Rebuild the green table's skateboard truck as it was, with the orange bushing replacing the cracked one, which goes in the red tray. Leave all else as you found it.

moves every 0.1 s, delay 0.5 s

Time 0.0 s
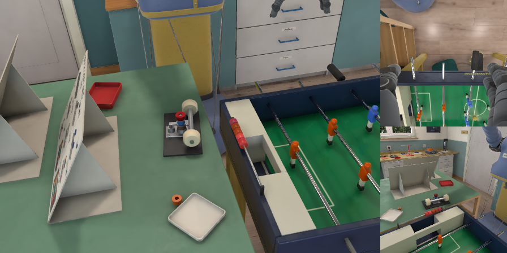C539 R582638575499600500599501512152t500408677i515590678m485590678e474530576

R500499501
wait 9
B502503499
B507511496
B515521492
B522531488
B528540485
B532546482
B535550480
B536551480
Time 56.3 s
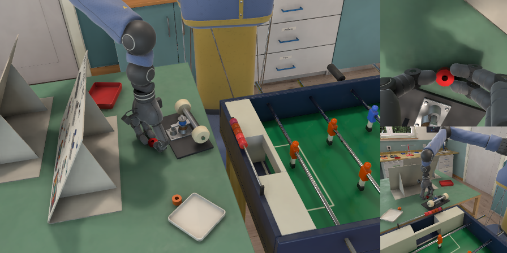C539 R454699479500600500436500577022t500477659i515520660m485523659e384571551

Rt500497500i500503500m500503500
R501499501500501500500t500497500i500504500m500505500
R501498501t500496500i500504500m500504500
R501492501t500498500i500505500m500501500
R501484501500499501500
R503475502500500501500m500500501
R507467503500502500500
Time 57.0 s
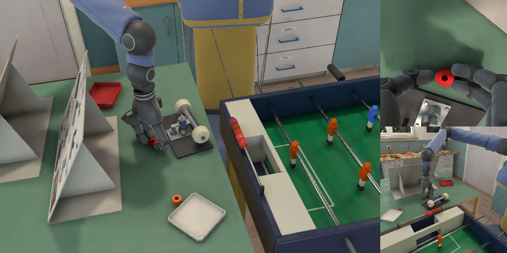C539 R454699479500600500437500577030t500473659i515523660m485526660e384571551

R515462508500504500500
R525463513500505500500e506482501
R532466516500505500500e511483497
R536472518501505500500e517478495
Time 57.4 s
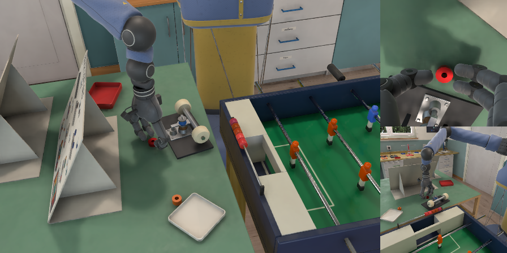C539 R455694480500600500436500577034t500471659i515527660m485527660e384568552

R536481518501505500500e520475495
R532487516500504500500e518483494
R523494513500503500500
R514499508
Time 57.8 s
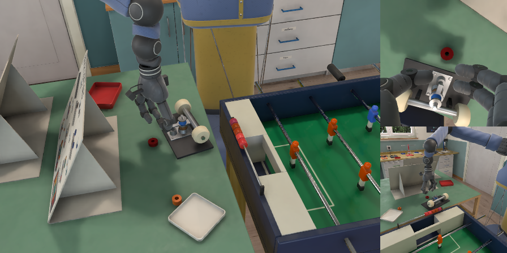C539 R464679484500600499442501581034t500471659i515528660m485528661e386560553

R507502504501501499500
hold
R501498501500500500500
hold
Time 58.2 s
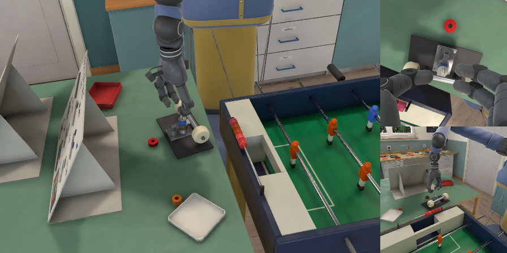C539 R477673491499600499448500585034t500471659i515528660m485528661e393552551

R501499501
R501504500
R500509499
R500515499
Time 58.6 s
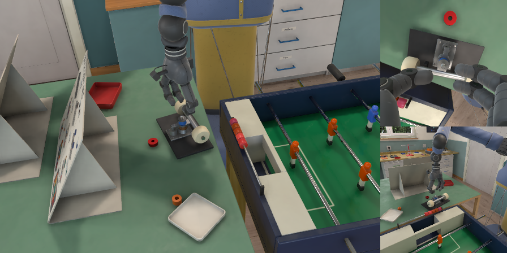C539 R478674492500600500448500585034t500471659i515528660m485528661e393552550

R501518500
R501517500
R501513501
R501510502
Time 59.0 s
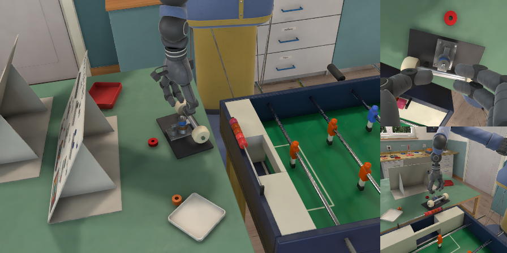C539 R478676491500600500448500585034t500471659i515528660m485528661e393553550

R501506501
hold
hold
R501499501
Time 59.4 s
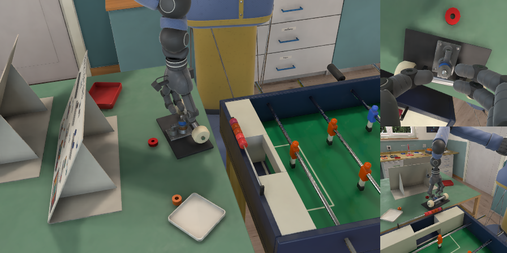C539 R478683491500600500448500585034t500471659i515528660m485528661e394558548

hold
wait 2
Rt500506500i500494500m500494500
hold
Ri500494500m500494500
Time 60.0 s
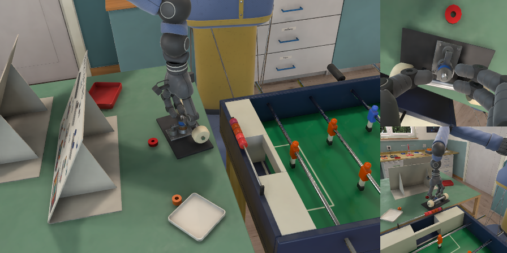C539 R478685491500600500448500585034t500471659i515528660m485528661e394559547

Rt500502500i500494500m500494500
Rt500502500i500494500m500494500
Rt500503500i500494500m500494500
Rt500504500i500494500m500494500
Rt500504499i500499499m500499499
Rt500500499i500499499m500499499
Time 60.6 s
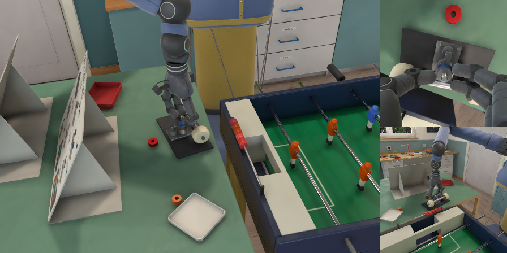C539 R478685491500600500448500585022t500477659i515521660m485521661e394559547

Rt500501498m500498498
Rt500502499i500497499m500497499
hold
hold
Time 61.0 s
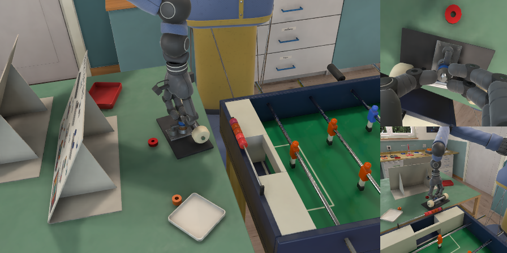C539 R478685491500600500448500585014t500479659i515515661m485516661e394559547

R500498501
R500496501
R501494501t500503498
R501493501
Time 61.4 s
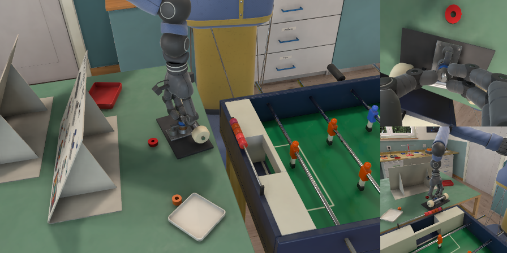C539 R478685491500600500448500585013t500479659i515515660m485515660e394559547

R501491501e501495501
R501489501
R501488501
R500489500m500497499
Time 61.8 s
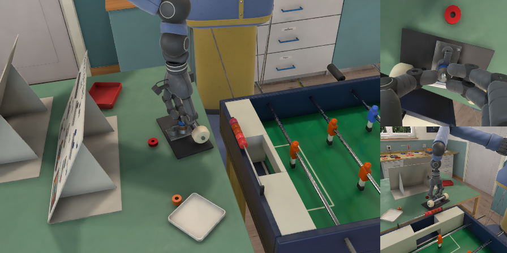C539 R478685491500600500448500585013t500479659i515515660m485515660e393559548

R497488495500497500500
R494490489500495500500
R488495480500492500500
R483501473500489501500i500497499m500498499
